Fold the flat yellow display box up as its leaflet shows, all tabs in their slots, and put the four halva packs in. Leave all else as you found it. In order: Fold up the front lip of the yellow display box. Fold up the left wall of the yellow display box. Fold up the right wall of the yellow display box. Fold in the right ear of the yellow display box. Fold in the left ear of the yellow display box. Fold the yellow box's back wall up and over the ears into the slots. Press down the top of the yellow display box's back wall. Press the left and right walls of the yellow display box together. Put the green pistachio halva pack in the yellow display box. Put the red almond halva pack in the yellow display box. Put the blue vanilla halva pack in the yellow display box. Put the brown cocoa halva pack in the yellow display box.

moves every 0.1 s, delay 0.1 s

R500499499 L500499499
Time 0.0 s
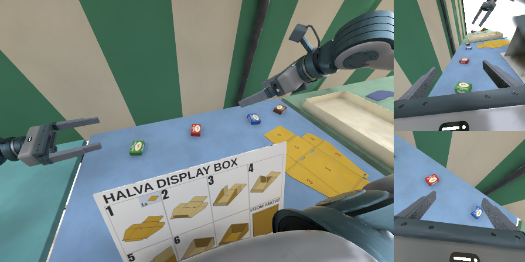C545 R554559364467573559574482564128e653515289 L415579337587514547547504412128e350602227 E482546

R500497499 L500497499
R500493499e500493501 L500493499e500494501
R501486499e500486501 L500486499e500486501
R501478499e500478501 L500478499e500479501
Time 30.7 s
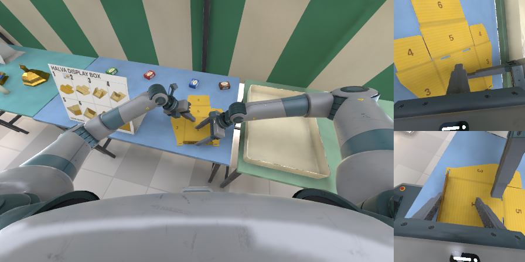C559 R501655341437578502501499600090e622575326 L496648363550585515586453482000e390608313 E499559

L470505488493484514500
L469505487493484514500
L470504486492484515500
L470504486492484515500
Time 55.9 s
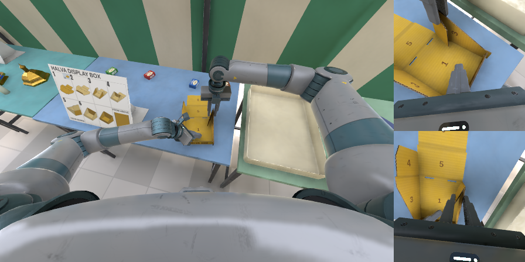C559 R521636365500600500600500498022e602567339 L506655342556578529558487420000e385610306 E499559

R440492520500500499508
R436498521
R435499521500500500508
R435500521
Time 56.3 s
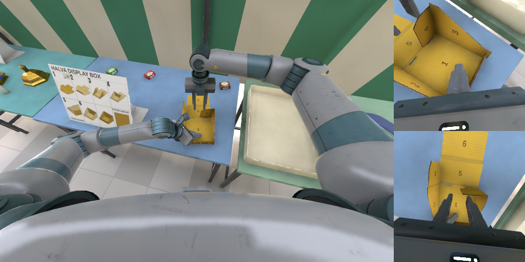C559 R503631371500600499600499499038e583565346 L506655341556577529558487420000e385610306 E499559

R435500521501500501507
R438504521
R445511520
R462529518
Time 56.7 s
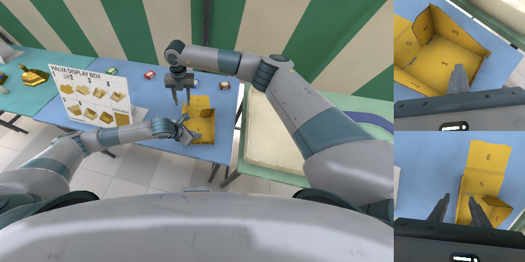C559 R478632380500600499600500499053e554564348 L506655341556577529558487420000e385610306 E499559

R481543516501500500506
R506544513
R525533509
R538518501502500501500
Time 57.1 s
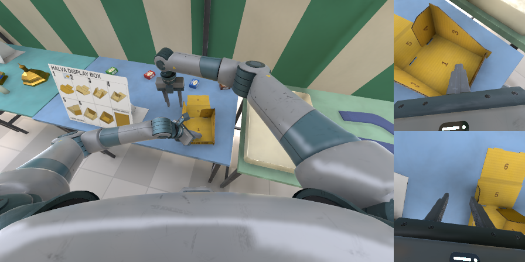C559 R471643384501600499600499499059e546569346 L506655341557577529558487420000e386610306 E499559

R542508492501500501504
R538504481
R530502473500500500494
R520501466
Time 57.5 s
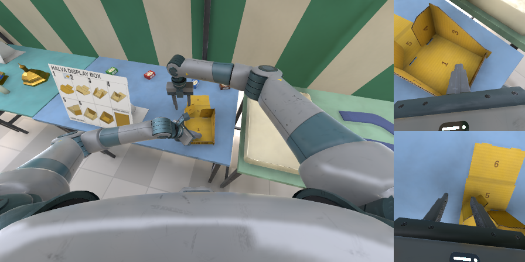C559 R483648383500600500600500499062e560572347 L506655341556577529558487420000e385610306 E499559

R511500462500500500460
R503500461499500500460
R497502463499500500484
R498501473
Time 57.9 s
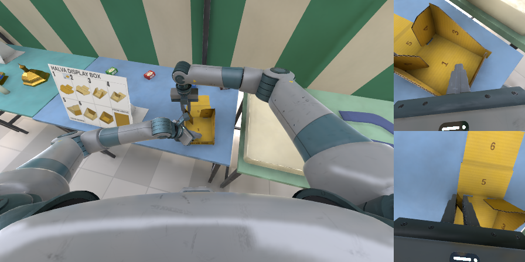C559 R487647371500600501600500499016e569574346 L506655341557577528558487420000e385610306 E499559

hold
hold
hold
hold
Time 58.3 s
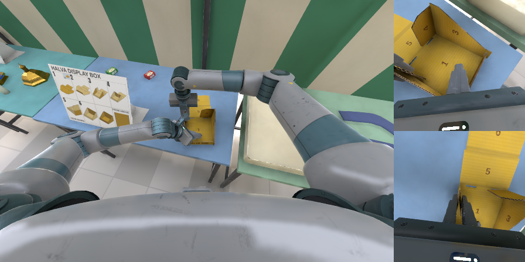C559 R486648365500600501600500499012e569575346 L506655341557577528558487420000e385610306 E499559

hold
R501500499500500500497
hold
hold
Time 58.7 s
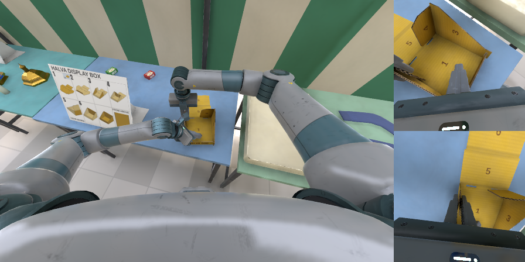C559 R486648365500600500600500499010e569575346 L506655341557577528558487420000e385610306 E499559

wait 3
R501500499500500500505
hold
hold
R501500500500500500496
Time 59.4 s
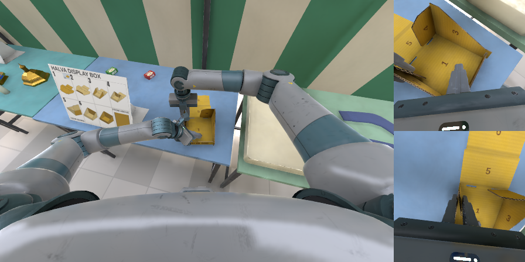C559 R486648365500600500600500499015e569575346 L506655341557577528558487420000e385610306 E499559

hold
hold
R501497500500500501504
R501490500
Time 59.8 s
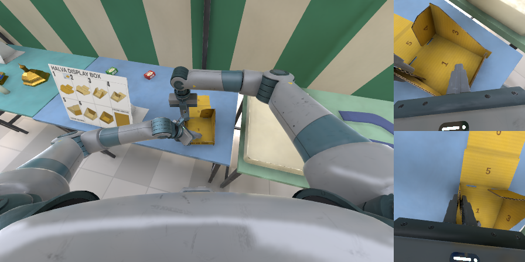C559 R486648365501600500600499499014e569575346 L506655341557577528558487420000e385610307 E499559

R501471500
R502454501
R506453505500495500500
R511465512500489499495
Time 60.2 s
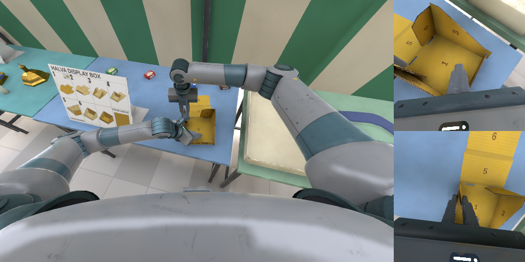C559 R487638365500600501600500499016e570571347 L506655341557577528558487420000e385610306 E499559

R517480518500483499500
R521492522500480499497
R522498525500478499500
R522499525500477499500
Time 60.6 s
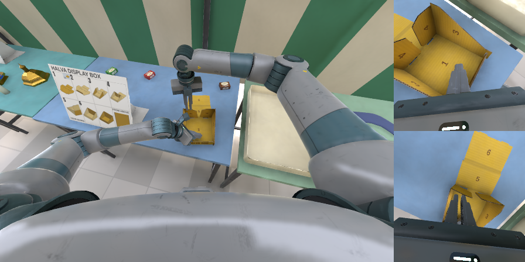C559 R492631371501600501598499519008e573564348 L506655341557577528558487420000e385610306 E499559

R522500525500477499500
R522500526501477499500
R522500526501477499500
R521501527501476499492
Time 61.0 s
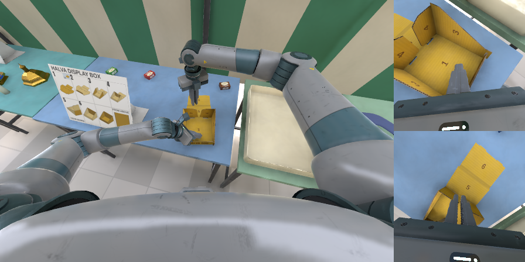C559 R499631380502600501589498545008e577562348 L506655341557577528558487420000e385610306 E499559

R519503527501476499500
R516505527502477499500
R512508528502477499500
R509510528503477499500
